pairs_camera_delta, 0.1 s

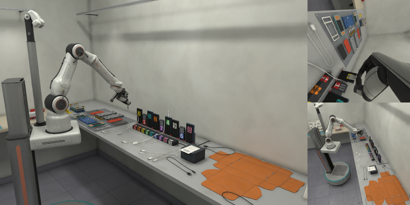R -217 15 2141, 62 58 53, -56 -15 82, 0, tips 24 56 155, 26 74 157, 10 64 90, -14 61 79, -31 60 72. Base. Camera 1538, -1 -97 -24

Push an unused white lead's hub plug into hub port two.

position x=+29 y=+46 z=+34 rotation rx=-2.6 ry=+0.5 rz=-6.2 thumb thumb_x=+1 thumb_y=+10 thumb_z=-5 index index_x=+1 index_y=-9 index_z=-5 middle middle_x=+0 middle_y=+0 middle_z=+0 ring ring_x=+0 ring_y=+0 ring_z=+0 little little_x=+1 little_y=+0 little_z=+0 | base forward=+0 left=+0 turn_left=+0.0
